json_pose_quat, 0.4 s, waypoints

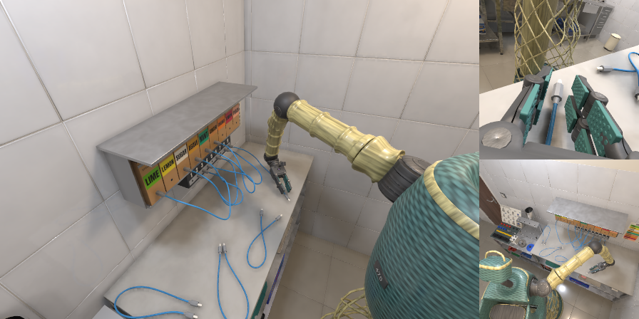R 359 -656 44, -37 85 -37, 92 40 0, 29. Base. Camera 502 318 919, 10 -81 -57, -99 -10 -2
{"arm": {"position": [0.359, -0.656, 0.044], "rotation": [0.470, -0.452, -0.692, -0.309], "gripper": 0.029}, "base": [0.000, 0.000, 0.000]}

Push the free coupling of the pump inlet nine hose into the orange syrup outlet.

{"arm": {"position": [0.354, -0.641, 0.026], "rotation": [0.467, -0.458, -0.690, -0.310]}}
